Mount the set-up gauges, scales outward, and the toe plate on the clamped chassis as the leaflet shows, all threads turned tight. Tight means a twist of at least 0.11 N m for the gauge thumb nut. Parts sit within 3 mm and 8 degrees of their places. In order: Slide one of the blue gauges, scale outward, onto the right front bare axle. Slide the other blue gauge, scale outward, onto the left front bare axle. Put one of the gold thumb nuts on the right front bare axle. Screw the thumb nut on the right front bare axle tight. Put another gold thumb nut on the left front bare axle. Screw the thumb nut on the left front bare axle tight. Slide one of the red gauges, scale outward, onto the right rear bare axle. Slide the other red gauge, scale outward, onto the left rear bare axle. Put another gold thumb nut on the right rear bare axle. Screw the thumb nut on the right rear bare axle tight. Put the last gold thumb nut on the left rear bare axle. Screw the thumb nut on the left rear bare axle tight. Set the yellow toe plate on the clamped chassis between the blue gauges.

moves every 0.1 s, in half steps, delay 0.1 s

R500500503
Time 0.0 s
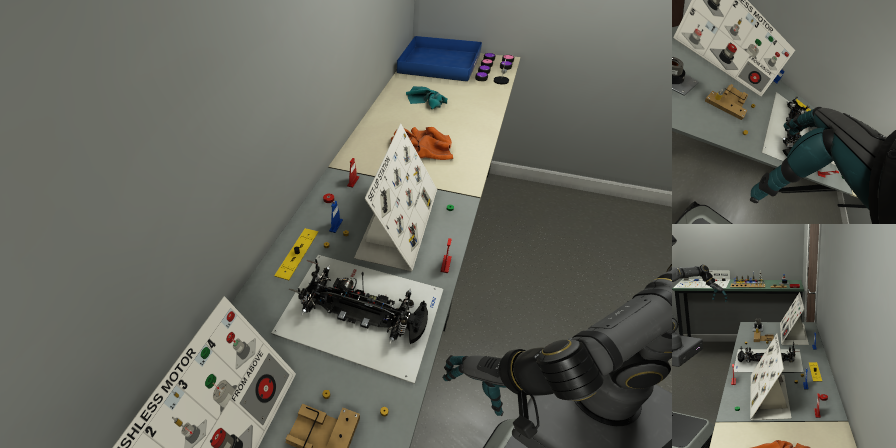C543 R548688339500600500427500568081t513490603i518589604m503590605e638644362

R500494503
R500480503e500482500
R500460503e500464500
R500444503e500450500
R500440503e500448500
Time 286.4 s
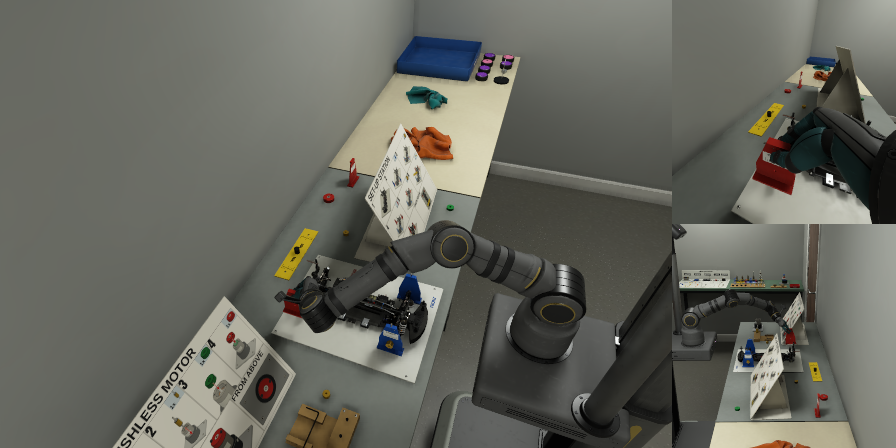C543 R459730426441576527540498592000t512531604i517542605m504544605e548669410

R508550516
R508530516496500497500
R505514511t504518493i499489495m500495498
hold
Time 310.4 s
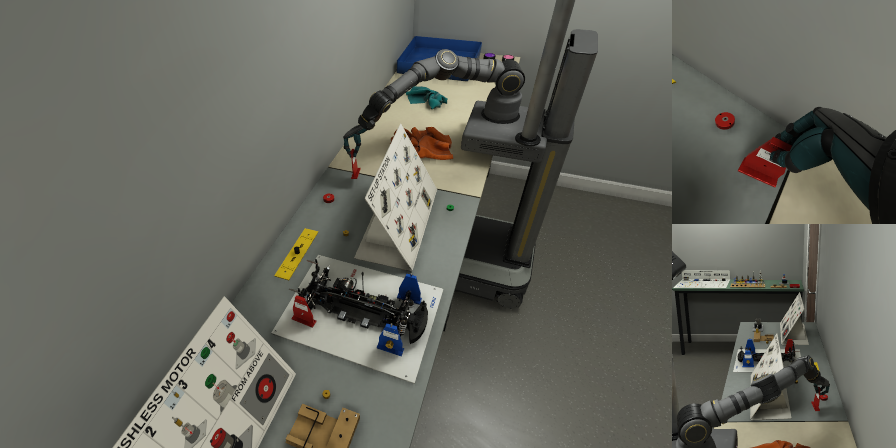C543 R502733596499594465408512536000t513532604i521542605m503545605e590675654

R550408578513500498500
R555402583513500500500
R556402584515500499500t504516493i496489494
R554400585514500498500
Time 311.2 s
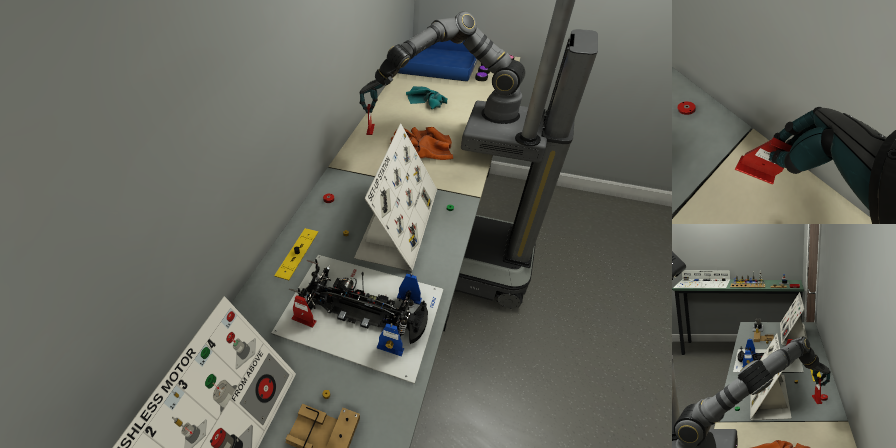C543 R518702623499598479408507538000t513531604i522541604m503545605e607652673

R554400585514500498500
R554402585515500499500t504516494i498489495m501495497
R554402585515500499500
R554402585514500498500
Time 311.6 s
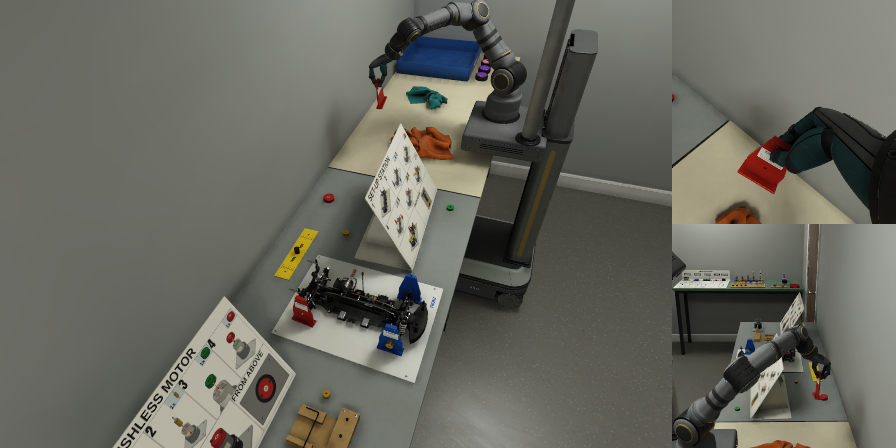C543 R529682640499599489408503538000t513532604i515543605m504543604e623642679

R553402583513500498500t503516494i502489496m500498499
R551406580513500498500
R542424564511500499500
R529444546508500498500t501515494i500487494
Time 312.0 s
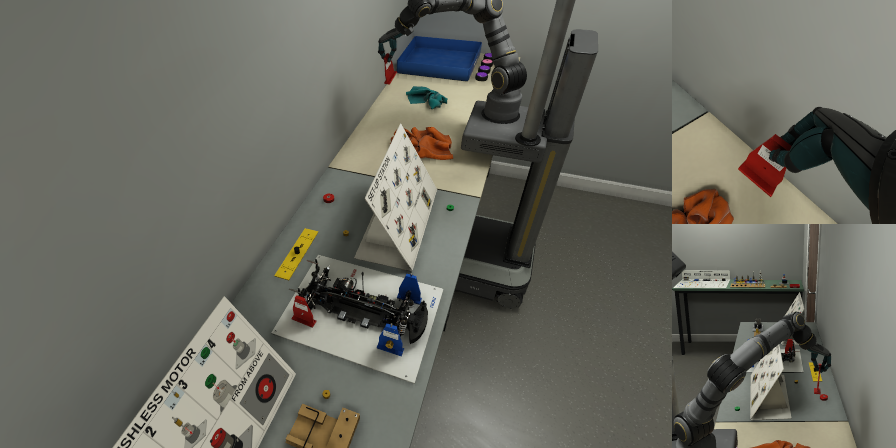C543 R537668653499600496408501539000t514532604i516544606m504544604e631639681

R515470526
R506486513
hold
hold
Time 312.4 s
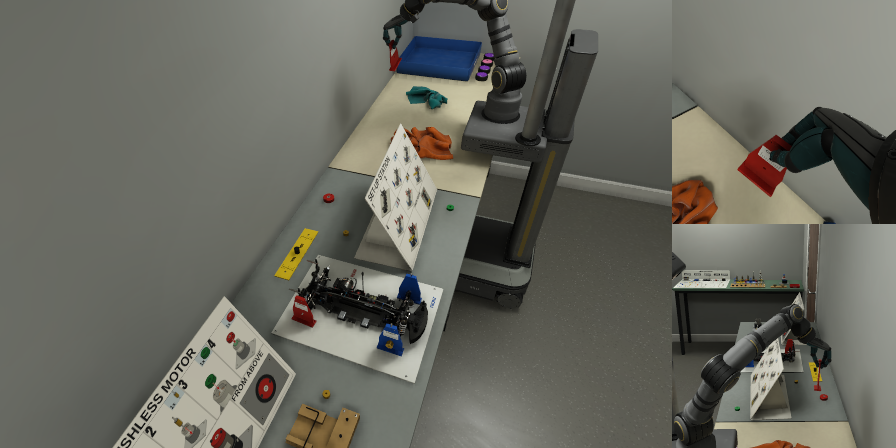C543 R541661659500600500408500539000t513532604i514543605m504544604e635639682

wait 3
R498500501
hold
hold
Rt501515494
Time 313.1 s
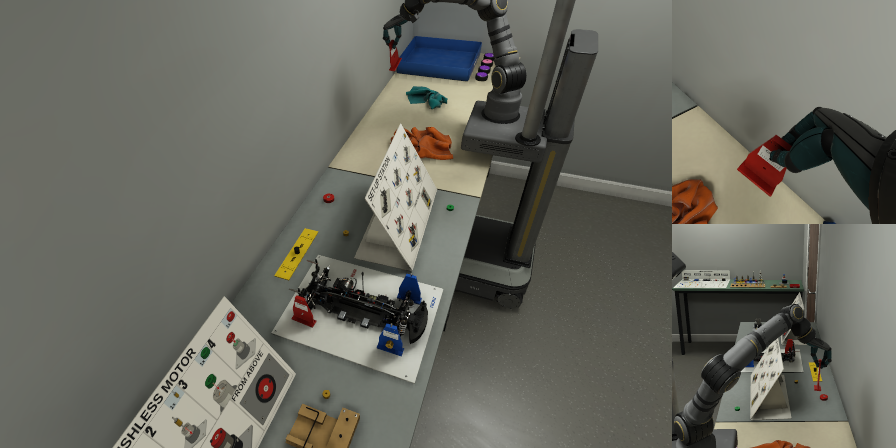C543 R541661659500600500408500539000t513532604i514543605m504544604e635639681

hold
hold
B496500500
B486501499
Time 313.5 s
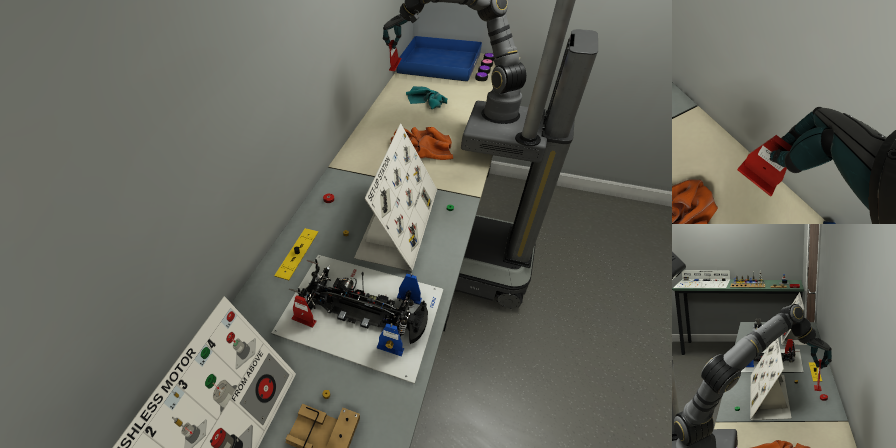C543 R541661659500600500408500539000t513532604i514543605m504544604e635639681

Rt500515494i502487494m500498499 B472503499
B459505498
B448506498
B442507497
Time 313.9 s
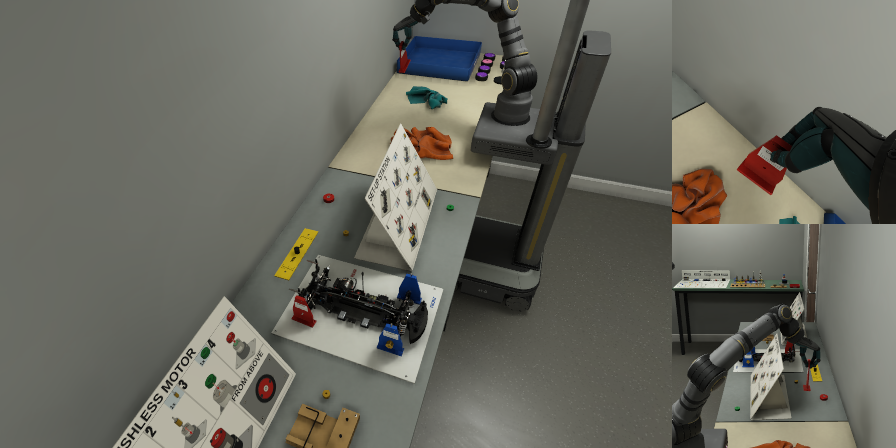C543 R552661654500600500408500539000t512532604i514543605m504544604e644639677

B439507497
B441507497
B446506498
B455505498
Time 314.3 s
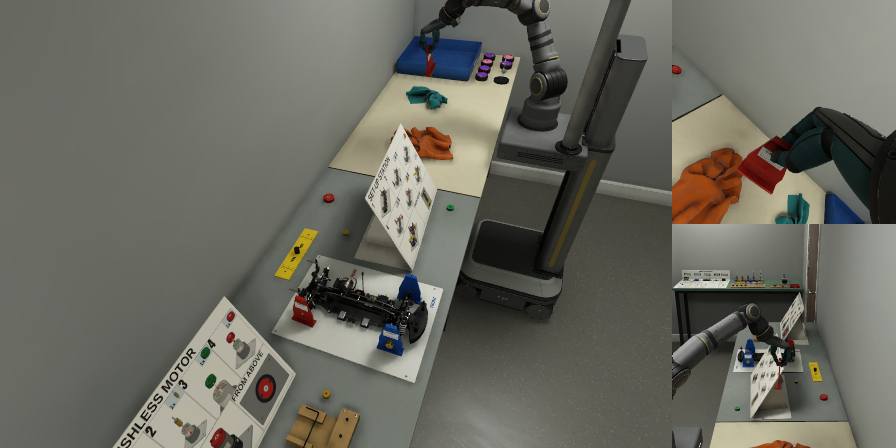C543 R575661642500600500408500540000t512532604i514543605m504544604e666639664

B467503499
R495502504 B482502499
B495502500
B501505500
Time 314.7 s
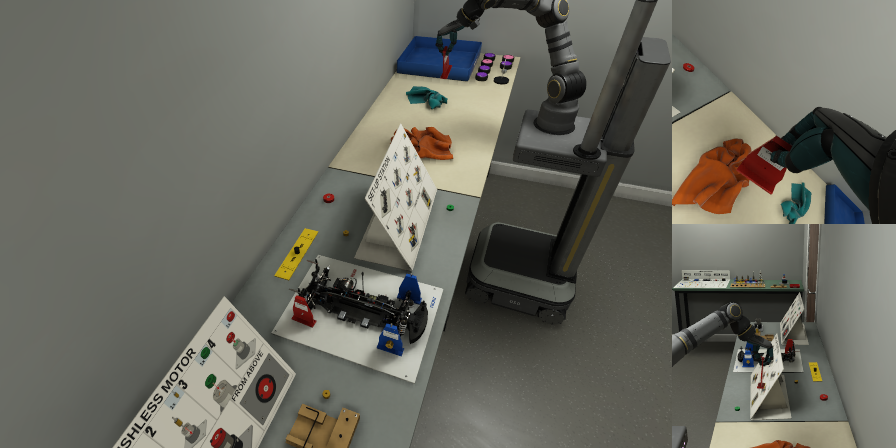C543 R586661636500600500408500540000t512532604i514543605m504544604e679639657

B501511500
B500517500
B500523500
B500529500
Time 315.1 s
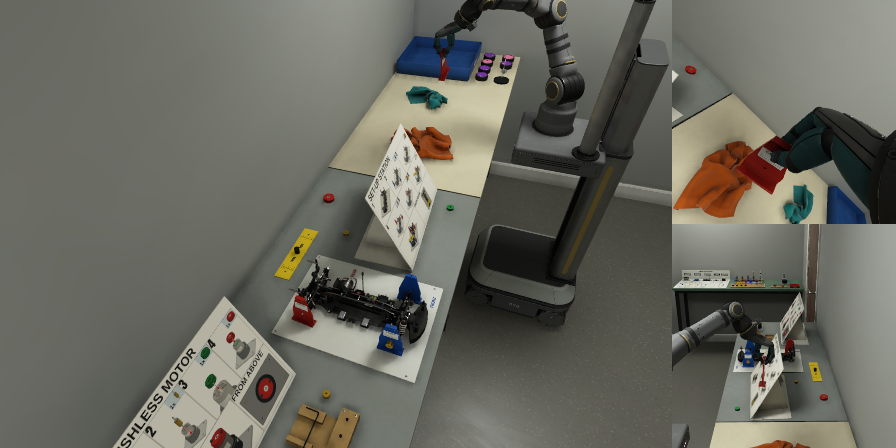C543 R582661630500600500408500540000t512532604i514543605m504544604e676639651

B500535500
B500540500
Rt500515494i502486494 B500545500
B500550500
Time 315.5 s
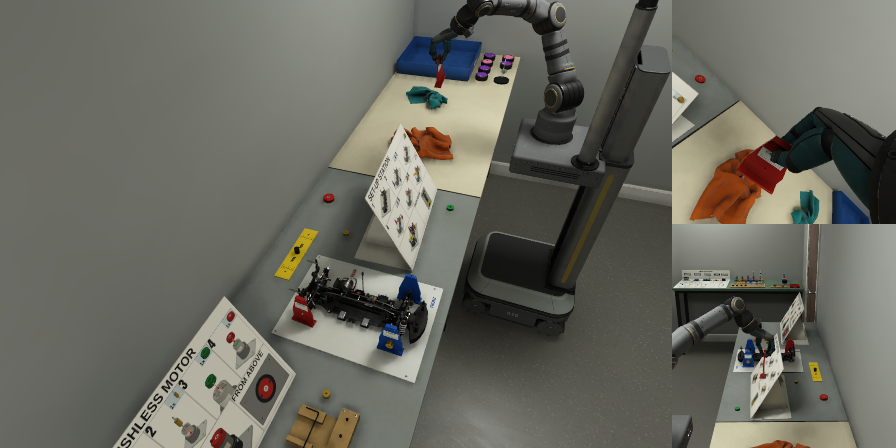C543 R576661616500600500408500540000t512532604i516543605m504545604e669639636

Ri501488495 B500554500
Ri498493498m500495498 B500558500
Ri498496499 B500562500
B500565500
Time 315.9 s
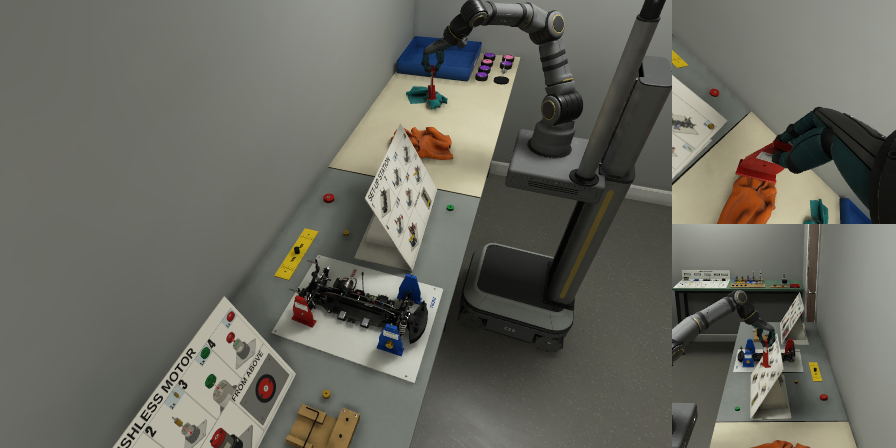C543 R566661593500600500408500540000t509532604i519542606m504547605e660639614

Rt504517494i498490496m500492497 B500568500
B500571500
B500573500
B500574500
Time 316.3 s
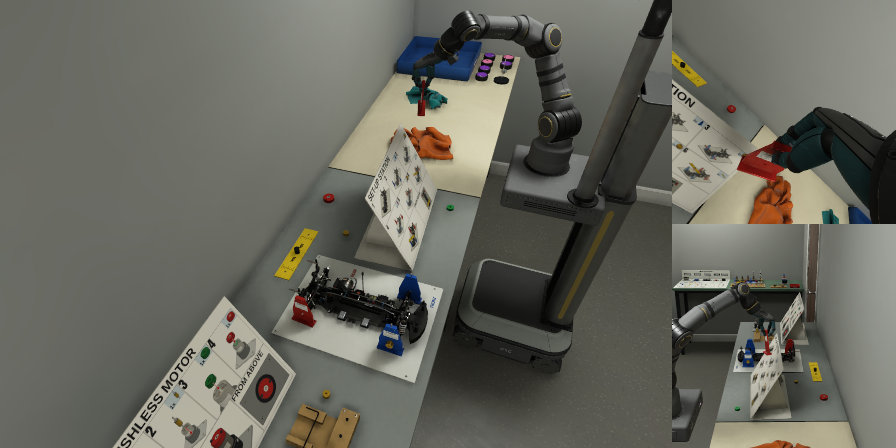C543 R555661570500600500408500540000t509531604i518541605m503545605e651639594

Rt505518493m501495498 B500575500
B500576500
B500576500
Rt506518493m500493497 B500576500
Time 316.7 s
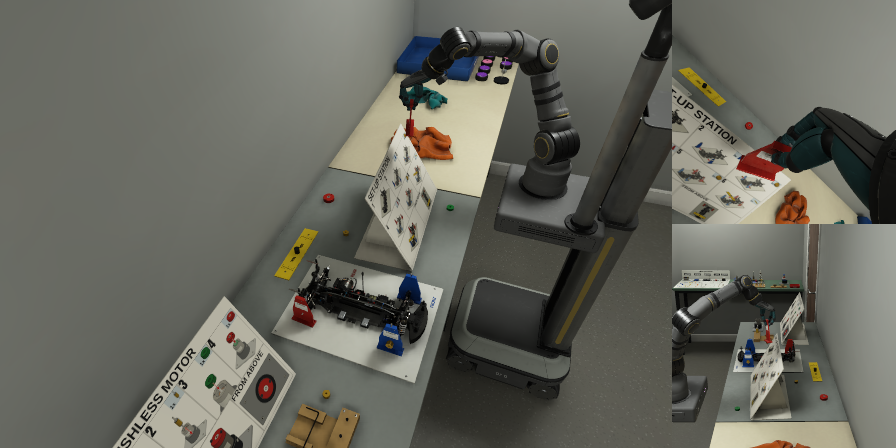C543 R543661540500600500408500540000t510531604i518541605m504546606e638639565

B500575500
B500574500
B500572500
B500569500
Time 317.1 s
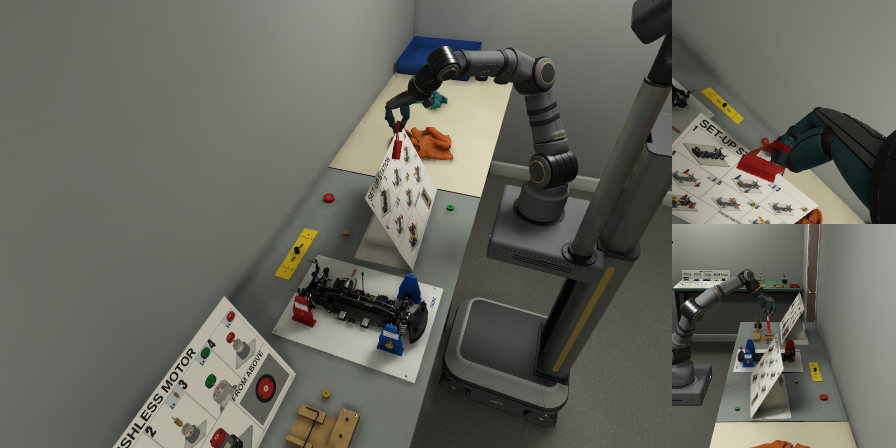C543 R530661511500600500408500540000t510531604i518541605m503545605e625639536

B500567500
B500564500
B500560499
Rt506519492m501495497 B500556500
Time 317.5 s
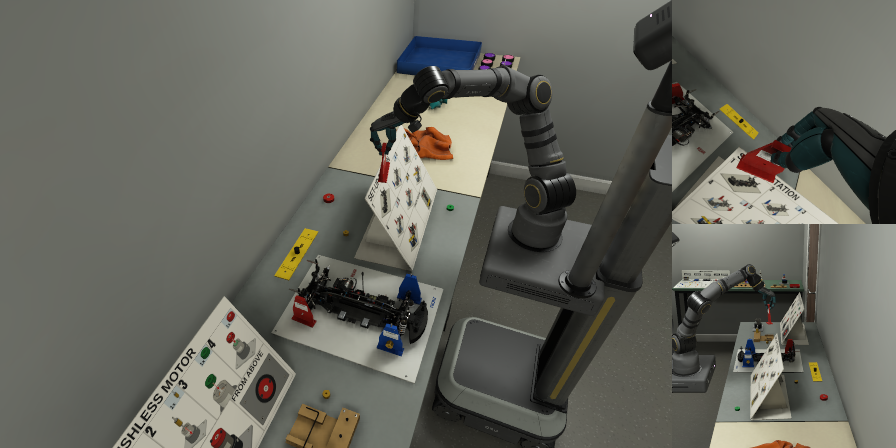C543 R519661485500600500408500540000t510531604i518541605m503545605e614639510

B500552500
B500548500
B500543500
B500538500
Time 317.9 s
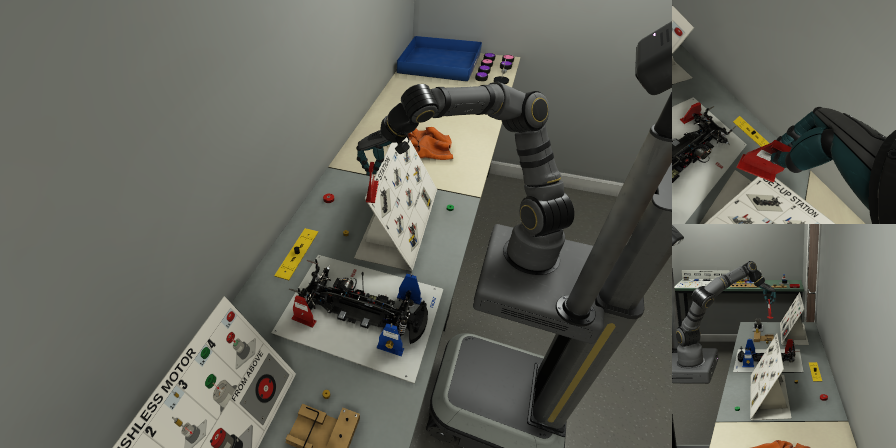C543 R509661464500600500408500540000t511531604i518541605m504545605e603639485

Rt507519492m500494497 B500532500
B500526500
B500520500
B500515500
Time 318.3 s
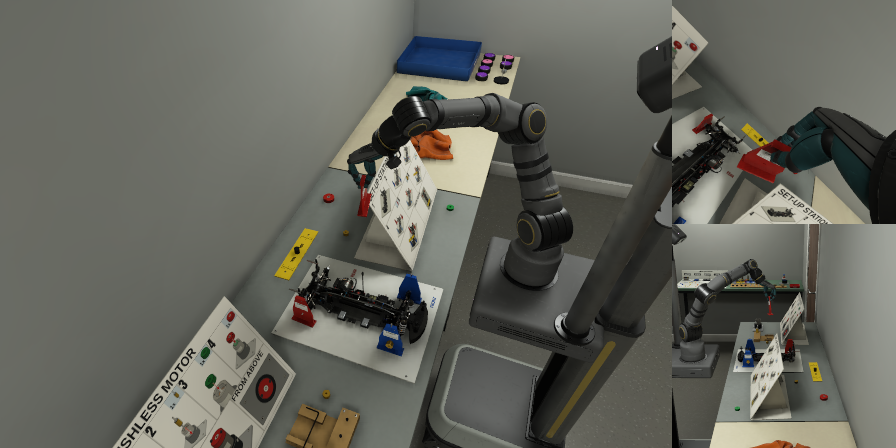C543 R505661454500600500408500540000t511531604i518542605m503545605e599639476

B500509500
B502504500
B511505500
B522510500
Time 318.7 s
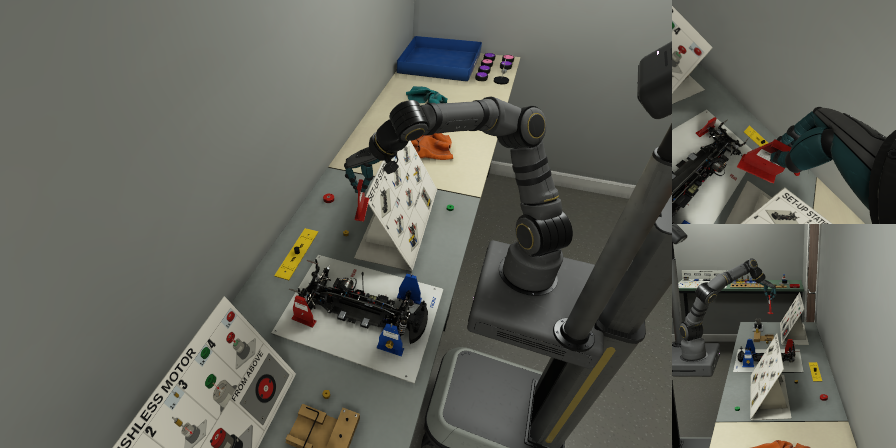C543 R503660452500600500408500540000t511531604i518542605m503545605e596639472

B529514500
B525512500
hold
Rt508519492
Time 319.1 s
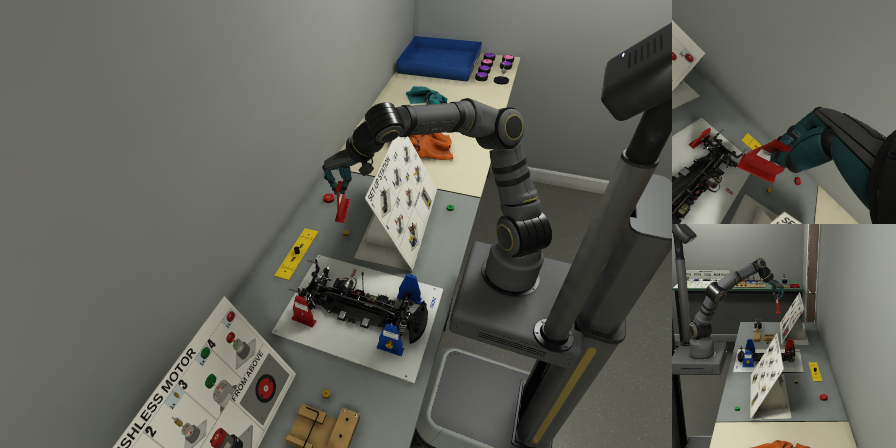C543 R490661451501600500408501540000t511531604i518542605m503545605e586639472

hold
hold
hold
hold
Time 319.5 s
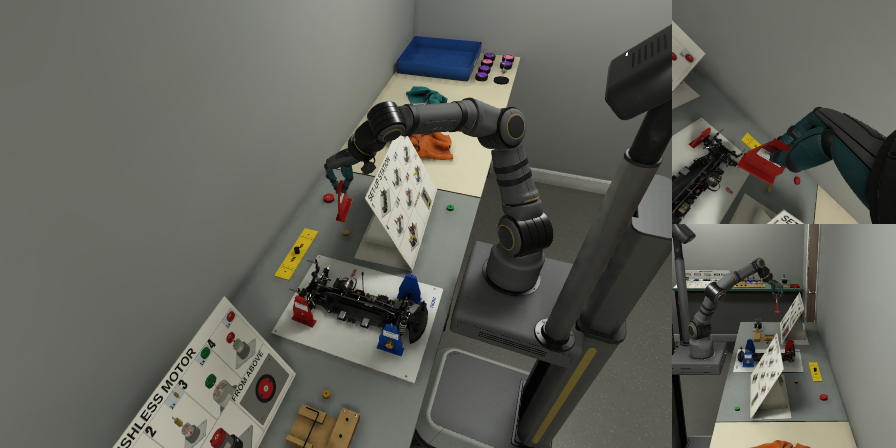C543 R492661451500600500408500540000t513531604i518542606m503544605e586639472

hold
R500522491500498513500
R499546476499496530500
R501576462499490547500
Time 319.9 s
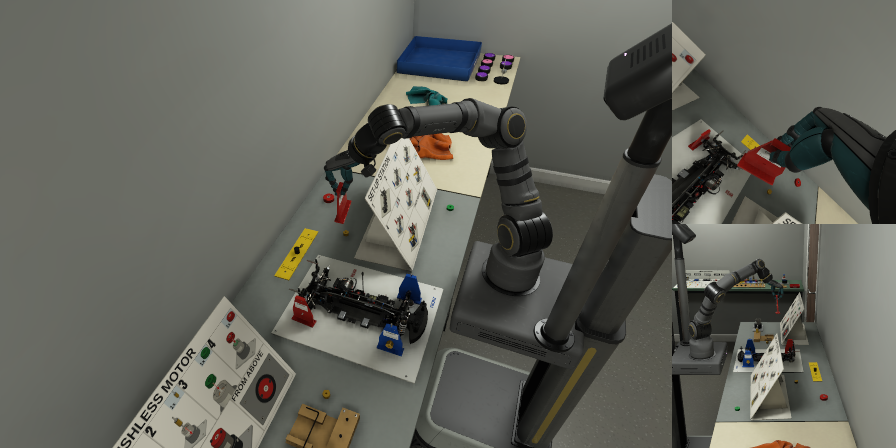C543 R492663450496600500408496540000t513531604i518542606m503544605e587638472

R500594451501482555500
R500604446500468554500
R498606443502456548500
R499602445503446537500
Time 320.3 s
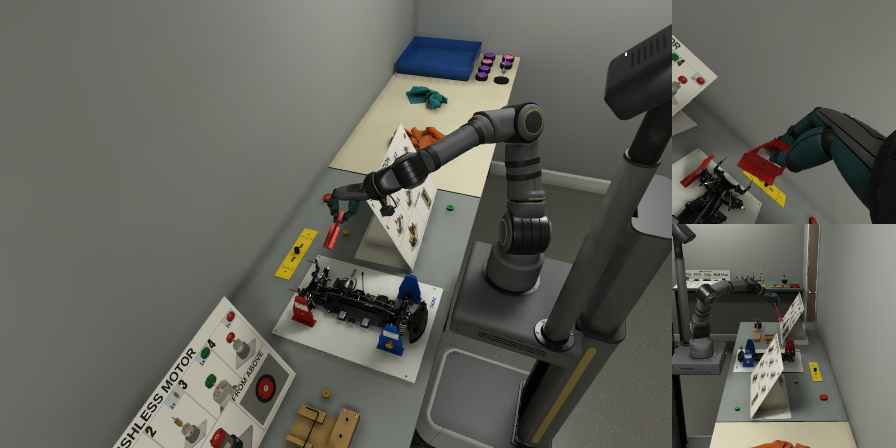C543 R490679442465593498410466528000t513531604i518542606m503544605e598639477

R499600449503440528500
R497594453504434516500e466550562
R494588456504432507500e451564569
R491582460505432497500e445552547
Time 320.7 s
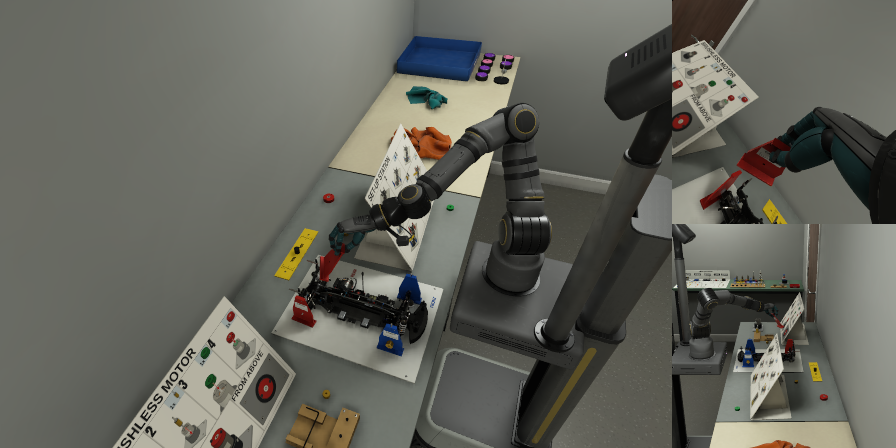C543 R489698431454587482413452489000t513531604i518542606m503544605e595646486

R490578462506434490500
R490574462507436483500
R489570463507438479500
R489564465509442473500
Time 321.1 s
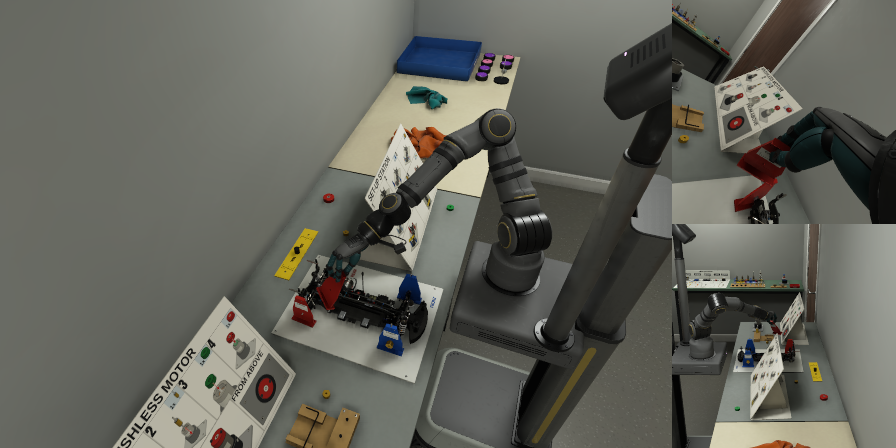C543 R488711424469590471420458457000t513531604i518542606m503544605e587649487

R488560466511444468500
R489558465514448462500
R489560465516450456500
R490562467518456455500
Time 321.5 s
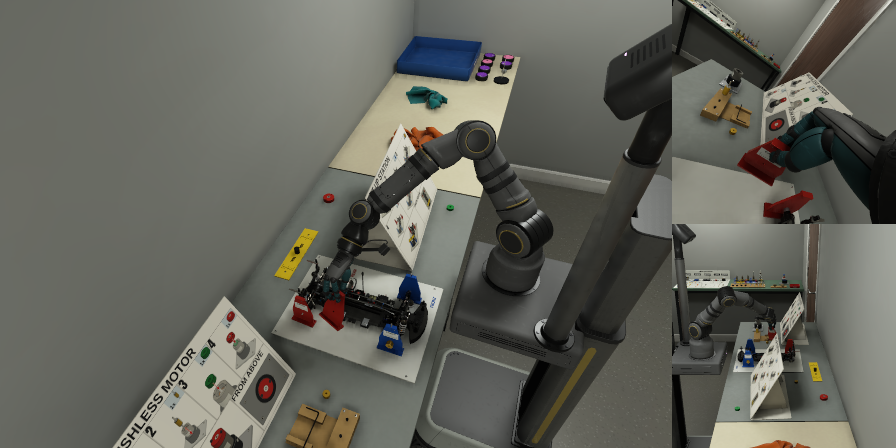C543 R487724417502596472435481427000t513531604i518542606m503544605e567647469

R491564469519462457500
R493564477515474468500
R497560486511484481500
R500548496505494491500
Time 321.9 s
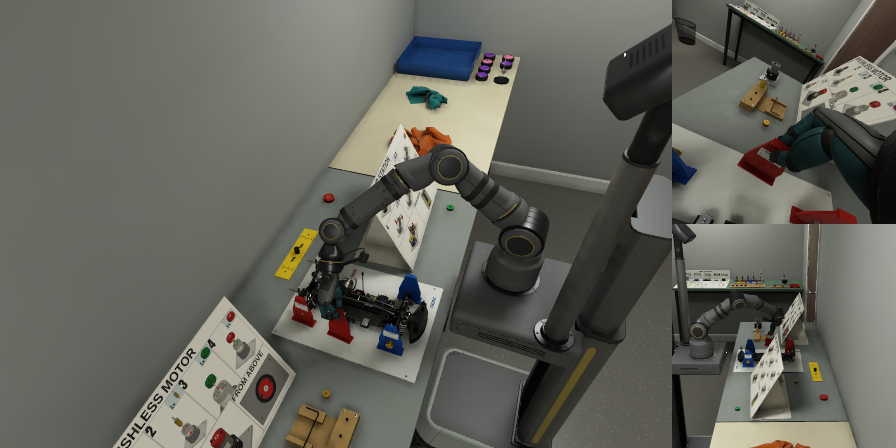C543 R486734413526595484447500415000t513531604i518542606m503544605e555655463

R502534499
R500518500500500500500
hold
hold
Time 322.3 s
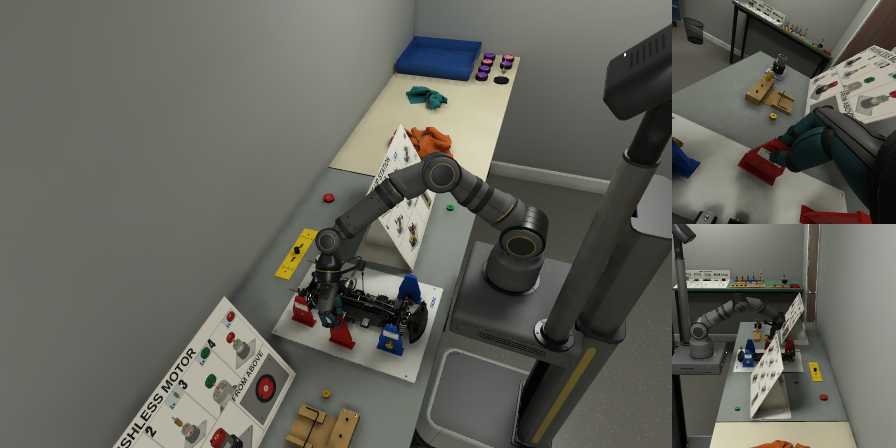C543 R486740412529595485449503414000t513531604i518542606m503544605e551660461

Rt506519492m500496498
hold
hold
R501498502
hold
R501496502
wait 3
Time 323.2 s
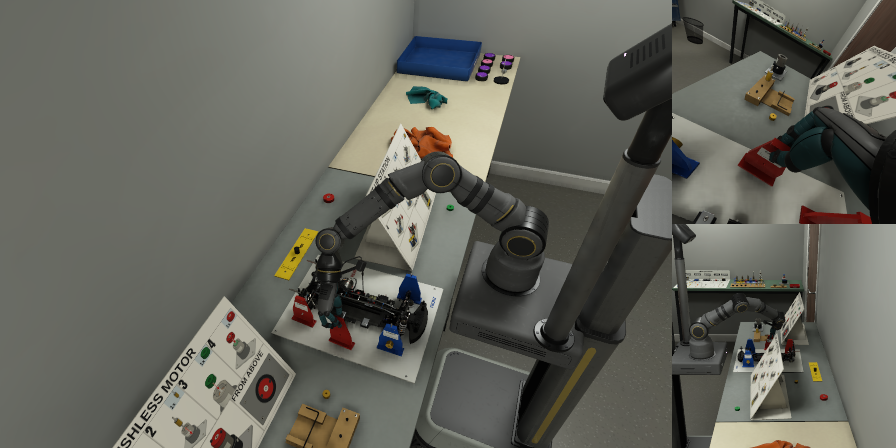C543 R486740412528595485448502414000t513531604i518542606m503544605e551660461

R501502502505500502500
R503506501509500505500
R502512499512500505500
R502514499511500504500
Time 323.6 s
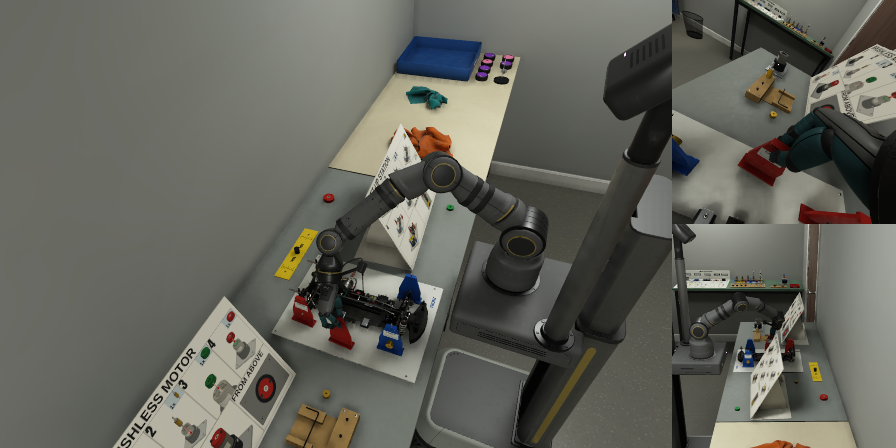C543 R487740412527596489449504414000t513531604i518542606m503544605e552659461

R501512502
R501508502
R501504502
hold
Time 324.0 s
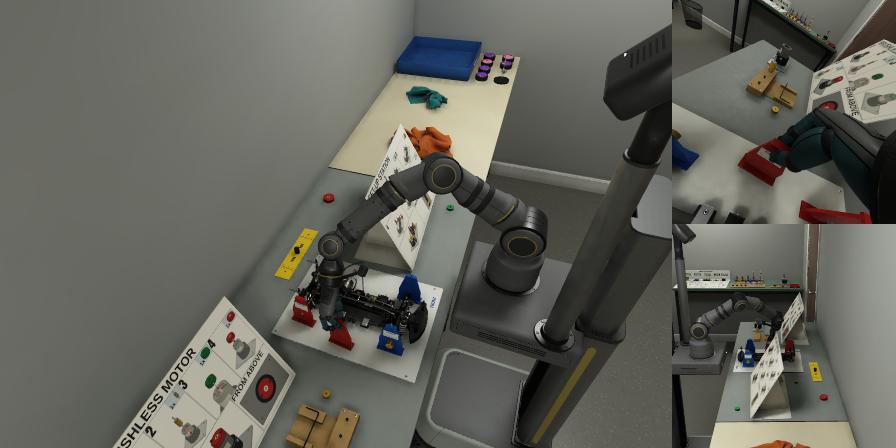C543 R487743412526596493448507415000t513531604i518542606m503544605e551658459

hold
Rt502510496i499495498m500498499
Rt501500500i500501500m500499500
Rt500499500m500501500
Rt501499500i500502501m500502500
Rt501499500i500503501m500503500
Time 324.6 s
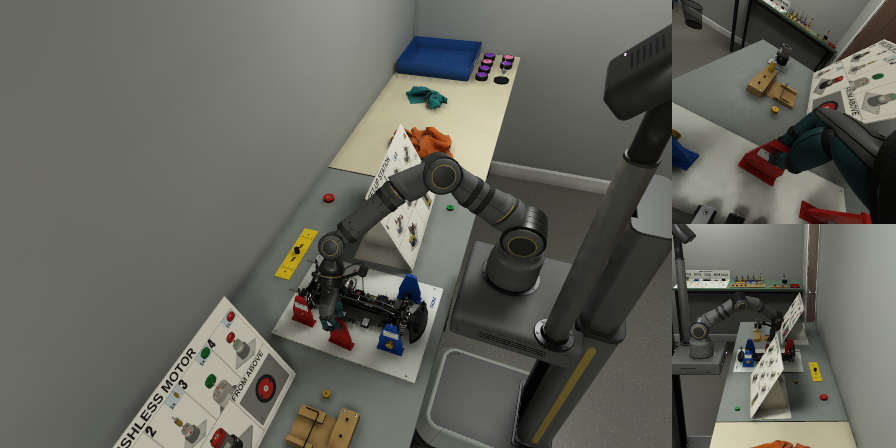C543 R487743412526596493448507415003t512528605i518542605m503545605e551659459

Rt501499500i500505501m500504500
Rt500493499i500514500m500509500
Rt500489500i500516500m500513501
Rt500492500i500515500m501510501
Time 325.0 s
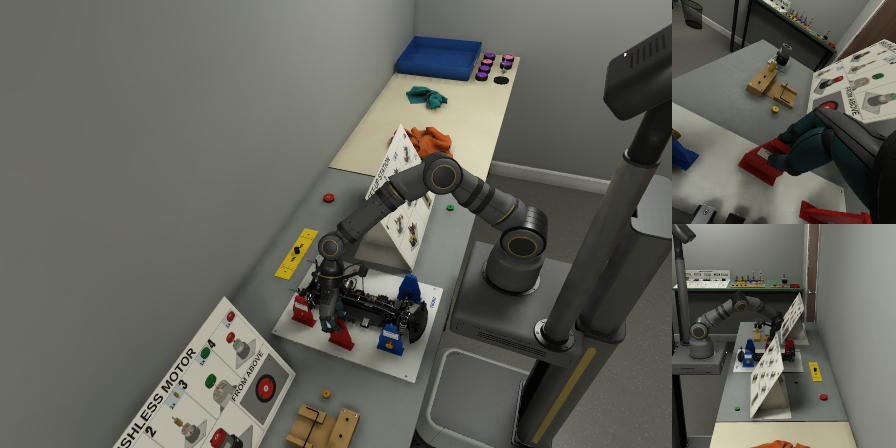C543 R487743412526596492448507415014t513524604i518550607m502551605e551659459

Rt500496500i500507499m501506500
hold
hold
hold
hold
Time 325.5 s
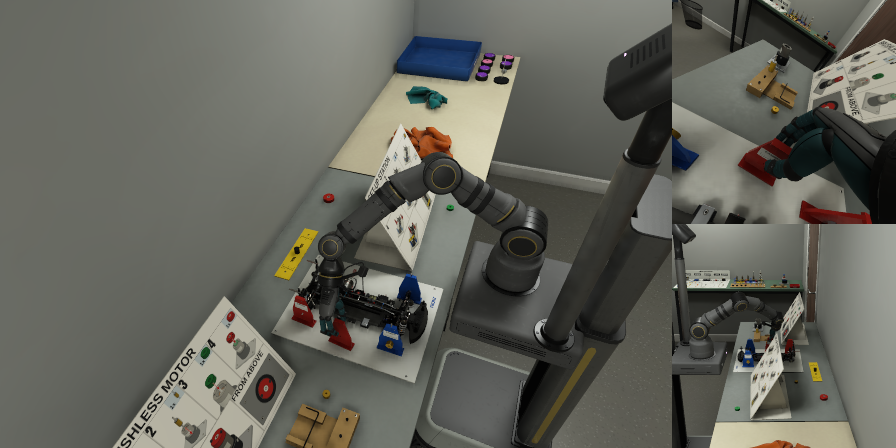C543 R487743412526596492448507415029t513519604i518560605m503560605e551659459

R501494502
R501486502
R501472502
R501456502
R501450502
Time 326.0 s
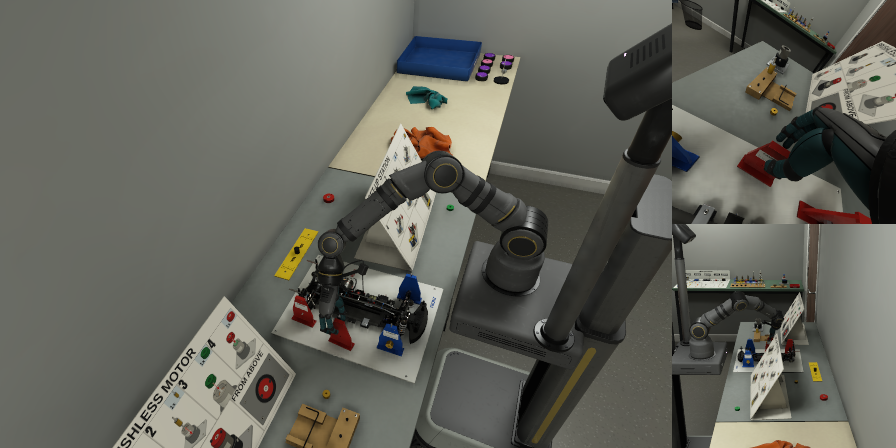C543 R487739412526596492448507415029t513519604i518560605m503560605e553657459

R500458500
R500472500
hold
R501494502
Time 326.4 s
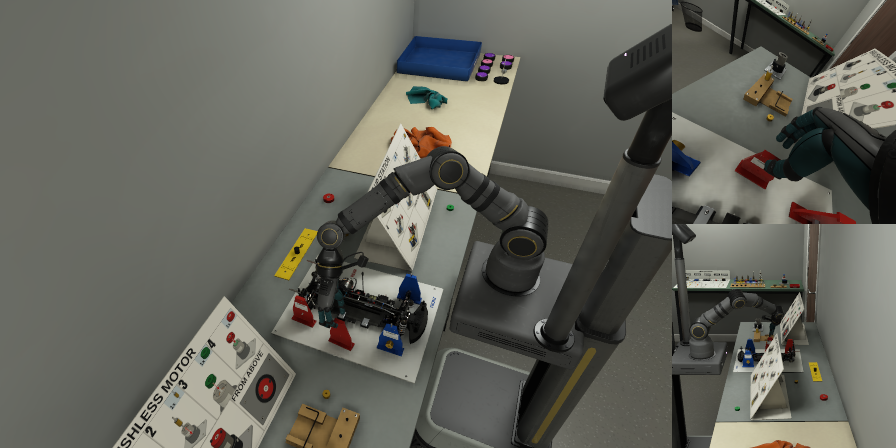C543 R487733412526596492448507415029t513519604i518560605m503560605e554654458

hold
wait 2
R501500502501508502500
R501498502503520501500
R502498504505538502500
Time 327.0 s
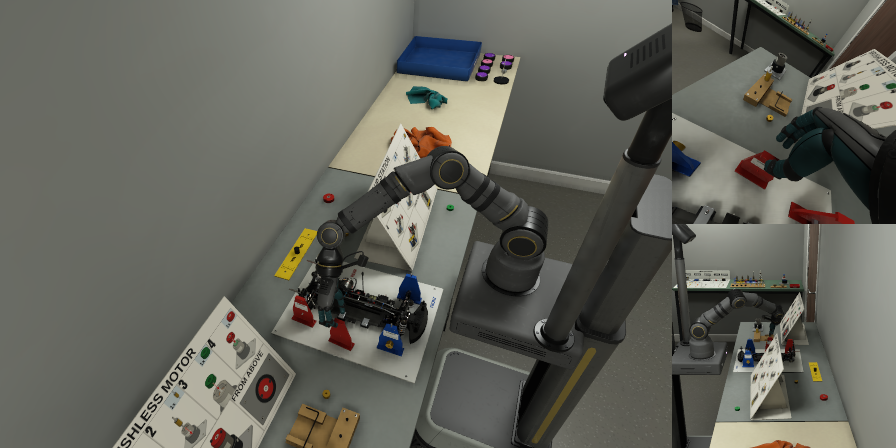C543 R487733412526596492448507415029t513519604i518560605m503560605e555654458

R502496504505554502500
R503496501507562501500
R504496503507566501500
R501496502507566501500
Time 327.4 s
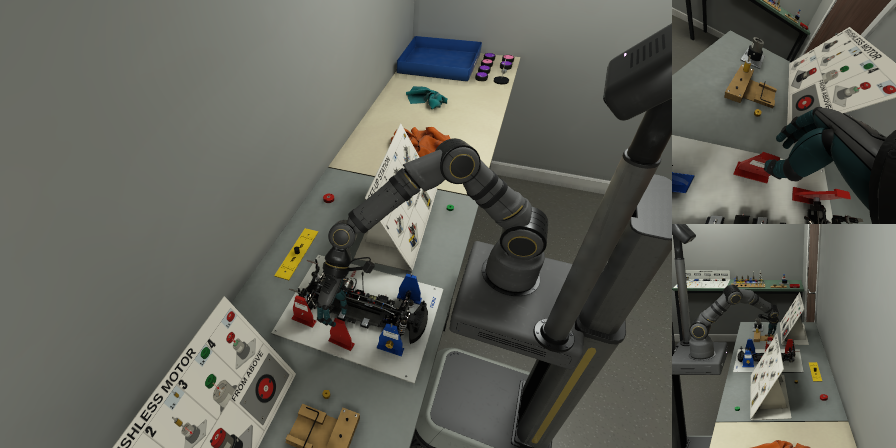C543 R487733412522597489426509434029t513519604i518560605m503560605e560647455

R502498504507568501500
R502498504507568501500
R503498501508568503500
R503496501508566503500
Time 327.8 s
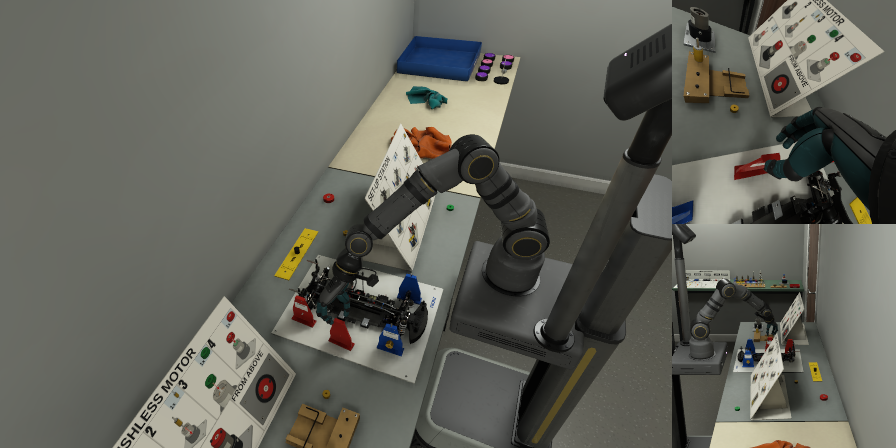C543 R487733413516598485404512475029t513519604i518560605m503560605e568640443

R503494501508566503500
R501494502507568501500
R501496502507568501500
R501496502507568501500
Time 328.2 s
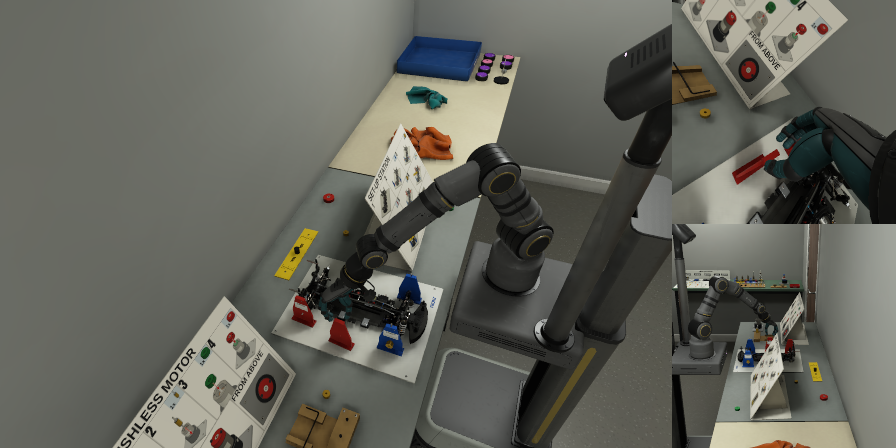C543 R487732412508598484402511517029t513519604i518560605m503560605e573639427

R501496502510568502500
R500496500510568502500
R500496500510568502500
R500496500510568502500
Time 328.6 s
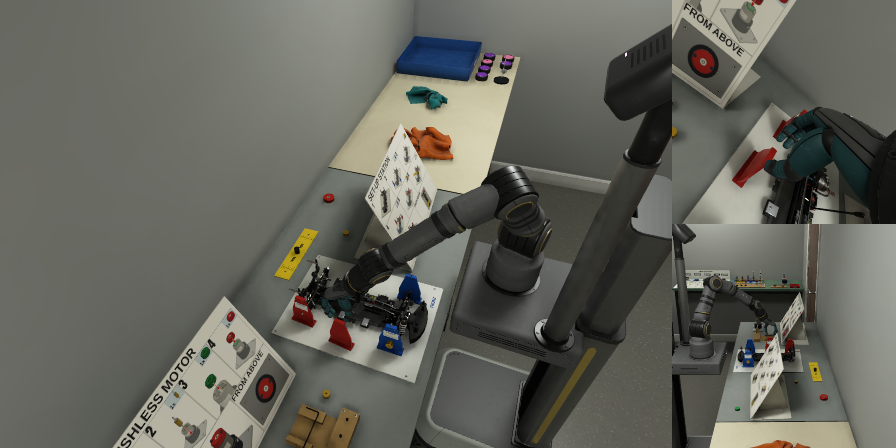C543 R487732412502599486414509551029t513519604i518560605m503560605e576642416

R503496501508568503500
R503498501508568503500
R503498501507568501500
R500500500506568499500
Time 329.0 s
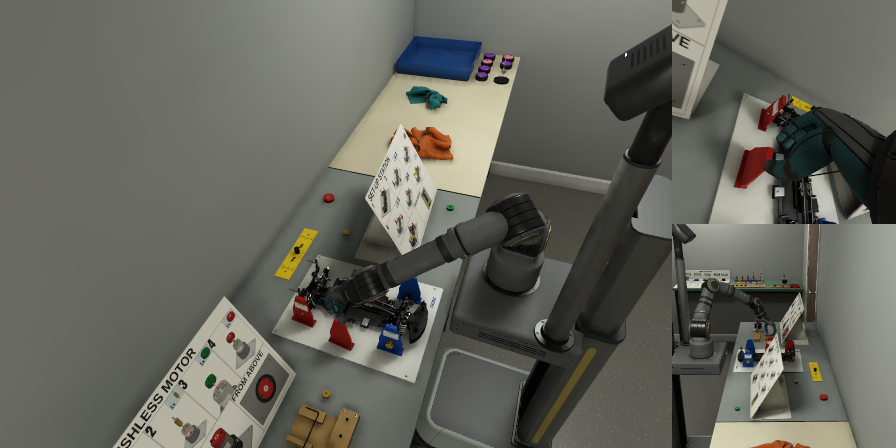C543 R487731412496600492443505582029t513519604i518560605m503560605e577649405

R501500502505568497500
R501500502504566496500
R502500504504566494500
R502500504502566495500
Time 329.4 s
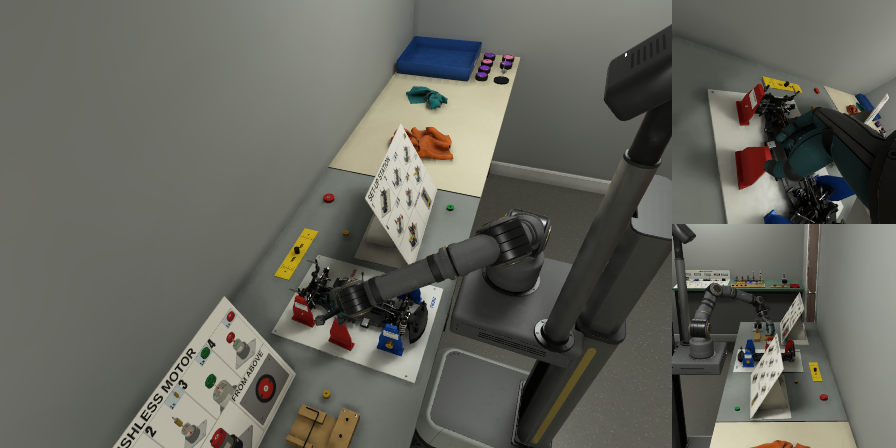C543 R487731412495600497482502598029t513519604i518560605m503560605e571659400

R500500504501568493500
R500500504499566494500
R500500504499564494500
R502500504499552494500
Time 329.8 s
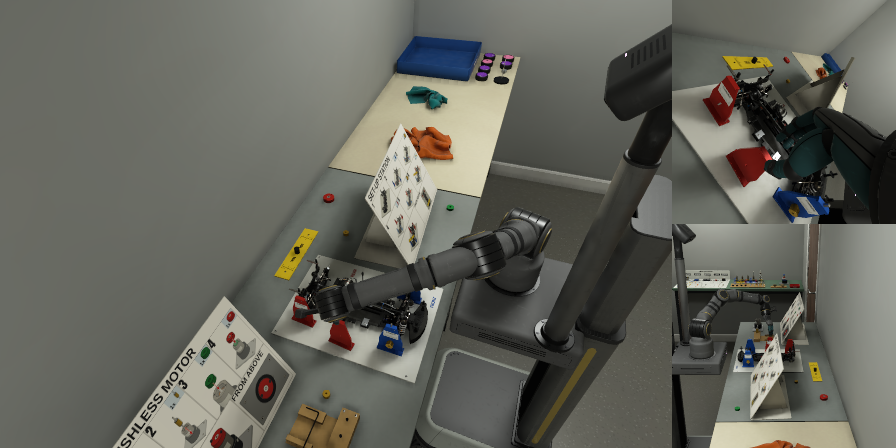C543 R487731413498600500523500597029t513519604i518560605m503560605e560669402

R502498504500538496500
hold
R501498502499508498500
hold
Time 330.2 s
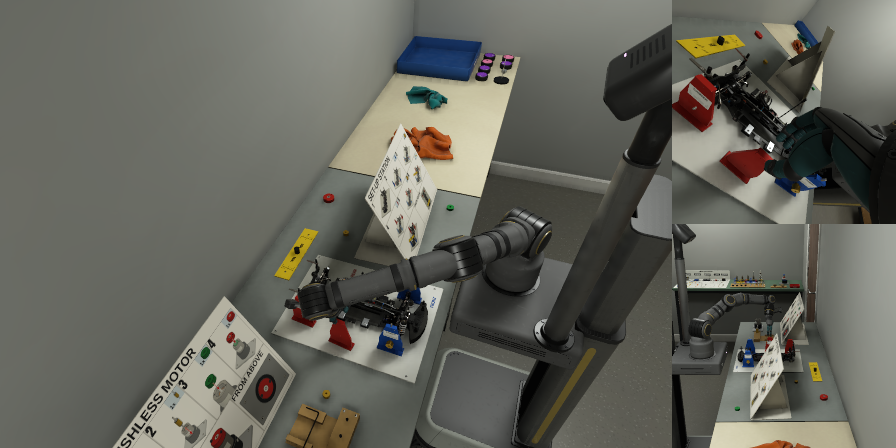C543 R487731413500600500547499588029t513519604i518560605m503560605e553675406

hold
hold
R499510503499500503500
R499520503
